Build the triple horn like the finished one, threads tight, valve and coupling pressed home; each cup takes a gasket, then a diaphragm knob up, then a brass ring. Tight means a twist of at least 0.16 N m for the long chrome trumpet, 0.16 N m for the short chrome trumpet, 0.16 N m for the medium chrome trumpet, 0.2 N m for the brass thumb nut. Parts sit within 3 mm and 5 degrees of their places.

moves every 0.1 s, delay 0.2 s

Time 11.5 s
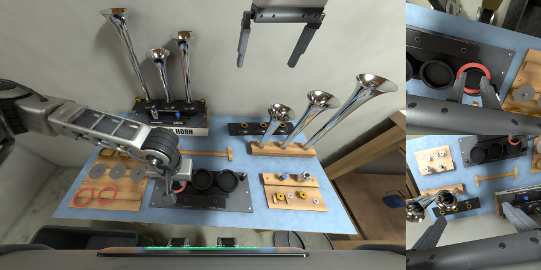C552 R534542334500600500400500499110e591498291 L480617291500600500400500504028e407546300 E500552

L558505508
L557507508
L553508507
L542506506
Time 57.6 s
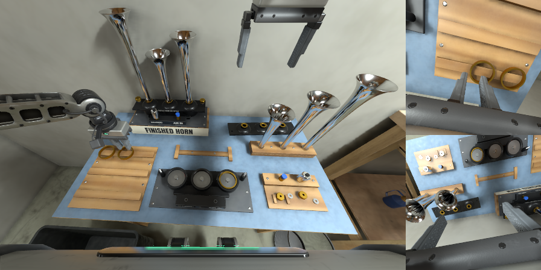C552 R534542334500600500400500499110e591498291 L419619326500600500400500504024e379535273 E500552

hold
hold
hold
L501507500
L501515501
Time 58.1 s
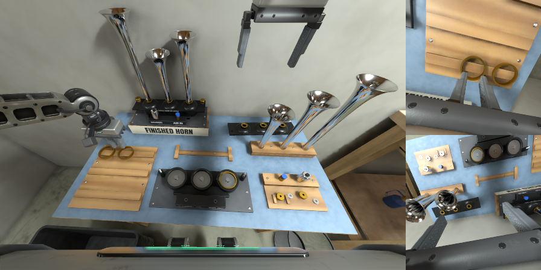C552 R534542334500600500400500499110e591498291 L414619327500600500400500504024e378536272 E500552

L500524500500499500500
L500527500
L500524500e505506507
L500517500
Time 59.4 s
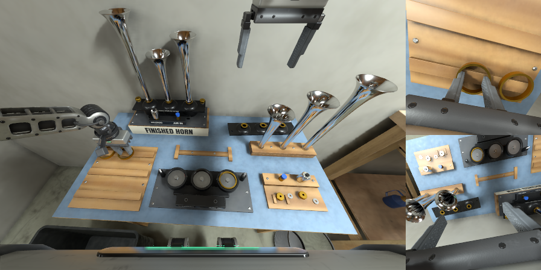C552 R534542334500600500400500499110e591498291 L415632328500600500400500503035e381540276 E500552

L504483498
L517475495
L537475488
L553478482
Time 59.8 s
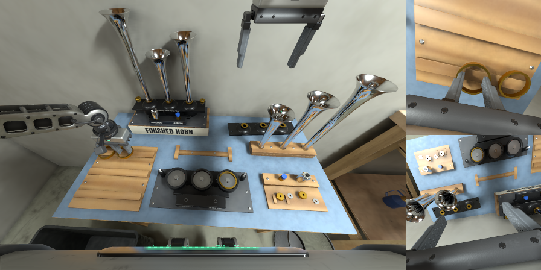C552 R534542334500600500400500499110e591498291 L416628327500600500400500503035e380539275 E500552

L558479480e513494519
L559480479e518494524
L560483479e523495528
L561488478e530498532
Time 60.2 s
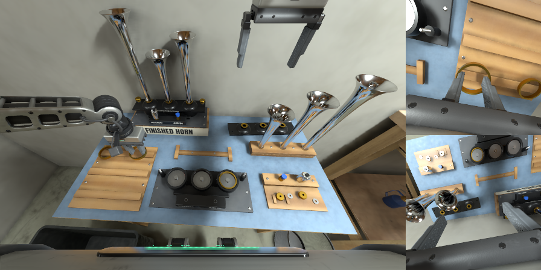C552 R534542334500600500400500499110e591498291 L438619320500600500400500504035e383537279 E500552

L561493478
L561500477
L561505477
L560509478
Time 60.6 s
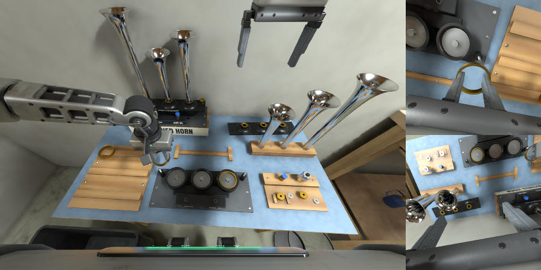C552 R534541334500600500400500499110e591498291 L464614311500600500400499504035e395535293 E500552

L558513478
L550514480
L539512485
L524508491
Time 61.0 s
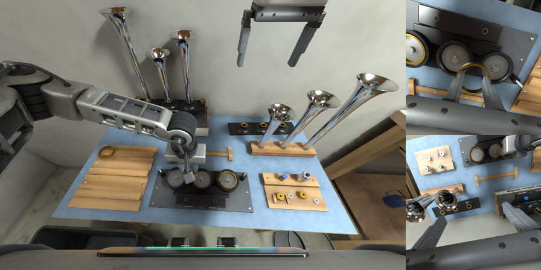C552 R534541334500600500400500499110e591498291 L489618301499600500400499504035e417541305 E500552

L510504496
hold
hold
hold
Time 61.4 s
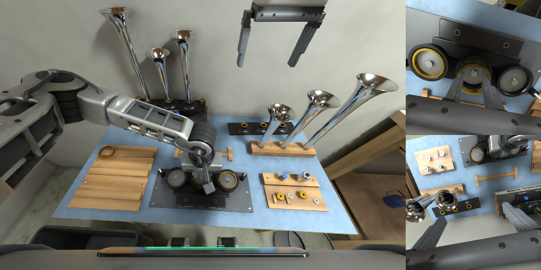C552 R534541334500600500400500499110e591498291 L497621298500600500400500503035e429545308 E500552

L499507500
L499515501
L499517501
L500514500
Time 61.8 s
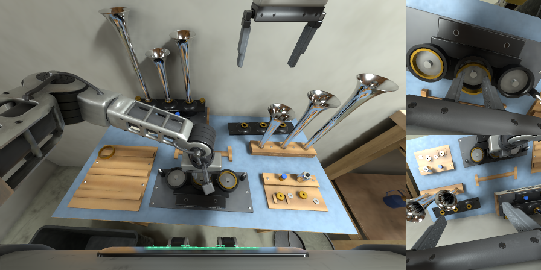C552 R534541334500600500400500499110e591498291 L497623298500600500400500503035e429546307 E500552

L500508499
hold
hold
L500500500500500500490
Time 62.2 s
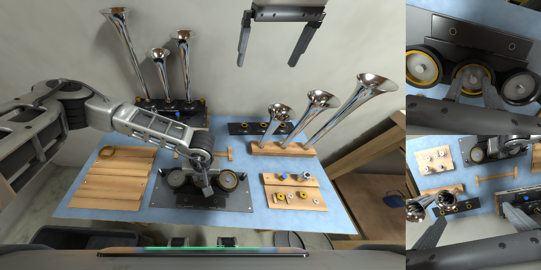C552 R534541334500600500400500499110e591498291 L497628298500600500400500504035e429549307 E500552

hold
L500500501500500500497
hold
L499494500
L499483500
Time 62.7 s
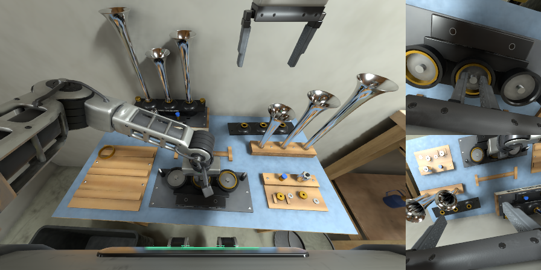C552 R534541334500600500400500499110e591498291 L497628298500600500400500504023e429549307 E500552

L489476504
L469477510500498500500
L452481516500497500500
L445485518500496500500e445479481
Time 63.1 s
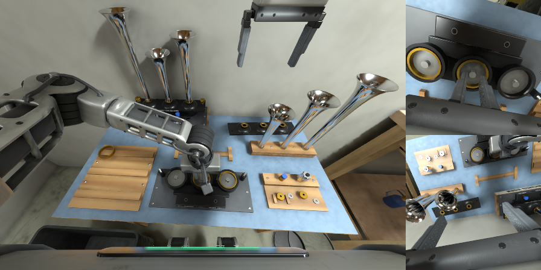C552 R534542334500600500400500499110e591498291 L495622299500600500400500504023e427546307 E500552

L443487519500496500500
L442489519500496501500
L442492518500496501500
L441494518500496500500
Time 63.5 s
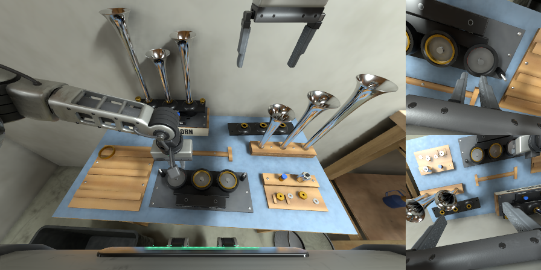C552 R534542334500600500400500499110e591498291 L473615306501600500400501498023e405538299 E500552

L441497518500496500500
L441500518500496501500
L441502518500496501500
L440504517500496501500e479496470
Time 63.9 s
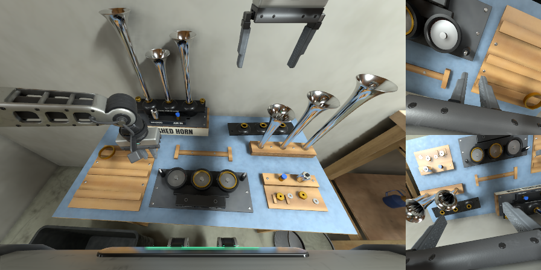C552 R534542334500600500400500499110e591498291 L448613313501600500400501492023e386535284 E500552

L440506517500495500500
L441507517500495500500
L442509516500495501500
L444509515500496501500
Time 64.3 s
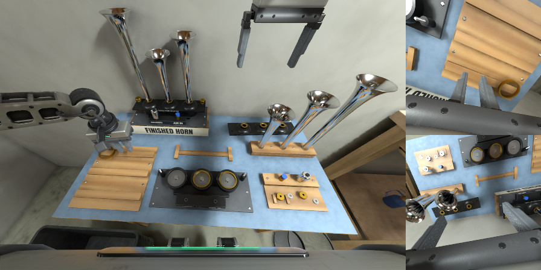C552 R534542334500600500400500499110e591498291 L423614321500600500401500486023e377534271 E500552

L451508513500496500500
L463507510
L477504507501498501500
L490502503
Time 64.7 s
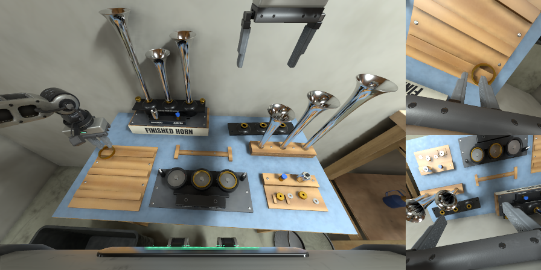C552 R534542334500600500400500499110e591498291 L400618327501600500402500479023e375535265 E500552

hold
hold
hold
L501507500
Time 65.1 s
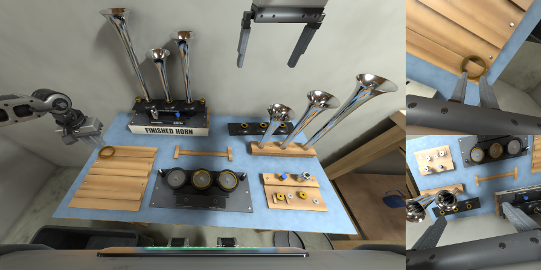C552 R534542334500600500400500499110e591498291 L393619328500600501403500478023e374536264 E500552

L501515500
L500523499
L500527499e505505511
L501524500e505505510
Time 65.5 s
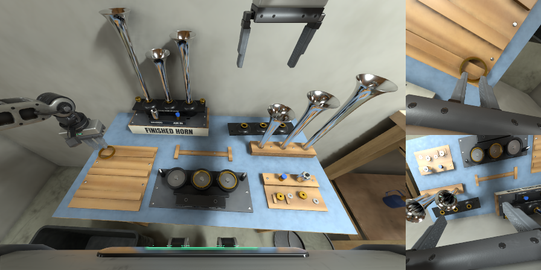C552 R534542334500600500400500499110e591498291 L394623328500600501403500478023e375537265 E500552

L501516501
L500508500
hold
L500500500
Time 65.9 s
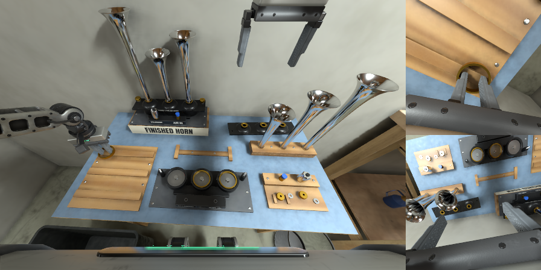C552 R534541334500600500400500499110e591498291 L394632328500600500403500478023e377538269 E500552

hold
L500500500500500500515
hold
hold
hold
